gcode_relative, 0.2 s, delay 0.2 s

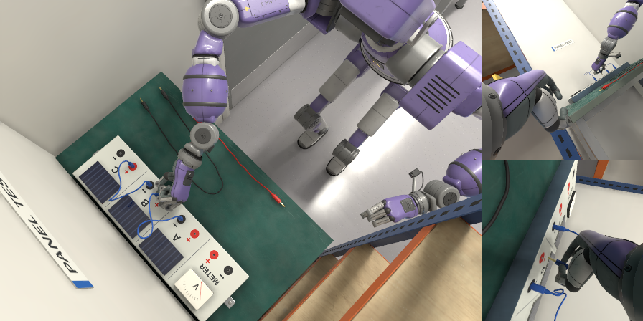R 781 -145 86, 78 -45 -44, 50 87 0, 0, tips 19 35 106, 19 56 108, 7 46 63, -10 43 56. L 406 280 42, 74 -34 -57, -52 25 -82, 11, tips 18 -29 106, 18 -66 107, 6 -43 74, -10 -40 66. Base. Camera 755 173 1123, -20 -22 -96, -72 69 -1

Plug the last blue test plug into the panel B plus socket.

T1 G91 G1 X0.7 Y-0.6 Z-3.1 A-2.1 B-1.0 C0.1 S0.0
T2 G91 G1 X0.0 Y0.0 Z0.0 A0.0 B0.0 C0.0 S11.1
